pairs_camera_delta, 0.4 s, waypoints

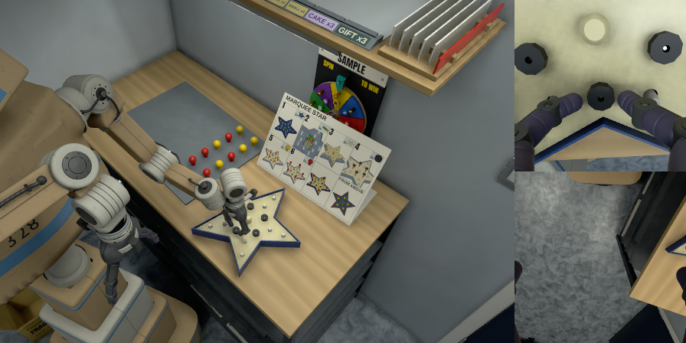R -253 197 811, -1 64 77, 41 -70 59, 126, tips 0 -74 146, 0 74 147. L -70 183 1278, -1 63 77, 70 56 -45, 29, tips 0 23 146, 0 -23 146. Base. Camera 1158, 1 -64 -77

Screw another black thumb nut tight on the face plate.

R: position x=+1 y=+0 z=+0 rotation rx=+0.0 ry=+0.1 rz=-0.1 | L: position x=+0 y=+5 z=+5 rotation rx=+0.0 ry=+0.2 rz=+0.3 grip=-9 thumb thumb_x=+0 thumb_y=-5 thumb_z=+0 index index_x=+0 index_y=+5 index_z=+0 | base forward=+0 left=+0 turn_left=+0.0
